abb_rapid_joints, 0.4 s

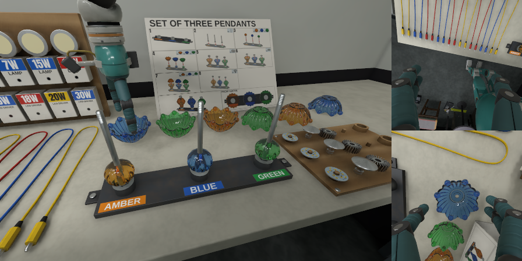R joints 100 15 -89 44 100 -78 37, 572 21 69, 0 0 -100, 98 20 0, 107, tips 0 -63 146, 12 62 147, -12 61 147. L joints 10 125 10 117 -55 82 -55, 335 372 292, 0 0 -100, 7 -100 0, 126, tips 0 75 145, 12 -74 147, -12 -74 147. Torso joints 471. Base. Head -18 32. Camera 193 -27 243, 80 -26 -53, -31 -95 0
T_ROB_R: MoveAbsJ [100.0,15.0,-88.8,44.4,99.6,-77.5,37.3], vmax, fine, tool0;
T_ROB_R: g_MoveTo 107.2;
T_ROB_R: Set_thumb [0.0,-62.6,145.6];
T_ROB_R: Set_index [11.5,62.1,146.8];
T_ROB_R: Set_middle [-11.5,61.3,146.8];
T_ROB_L: MoveAbsJ [10.1,125.2,10.3,116.5,-55.1,81.5,-55.4], vmax, fine, tool0;
T_ROB_L: g_MoveTo 126.1;
T_ROB_L: Set_thumb [0.0,75.1,145.4];
T_ROB_L: Set_index [11.5,-74.1,146.5];
T_ROB_L: Set_middle [-11.5,-74.1,146.5];
Set_torso [470.7];
Set_base [0.0,0.0,0.0];
Set_head [-17.9,32.3];

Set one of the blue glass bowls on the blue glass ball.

T_ROB_R: MoveAbsJ [97.4,12.9,-89.1,41.4,98.2,-75.7,36.0], vmax, fine, tool0;
T_ROB_R: g_MoveTo 107.6;
T_ROB_R: Set_thumb [0.0,-62.8,145.5];
T_ROB_R: Set_index [11.5,62.4,146.7];
T_ROB_R: Set_middle [-11.5,61.7,146.8];
T_ROB_L: MoveAbsJ [10.2,125.2,10.3,116.5,-55.1,81.6,-55.4], vmax, fine, tool0;
Set_base [0.1,-0.2,0.0];
